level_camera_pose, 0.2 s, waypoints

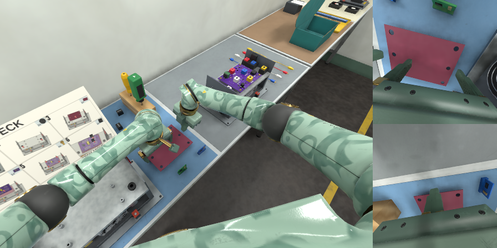R -10 609 428, -13 99 0, 72 9 -69, 0. L -110 604 322, 0 99 15, -70 10 -70, 110. Base. Camera 645, 0 80 59, 100 0 0
R498652357487599500572509431000 L473651331500599515430510430110 B500500500

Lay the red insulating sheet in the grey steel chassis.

R497655356487599499572509431000 L473654331500599515430510430110
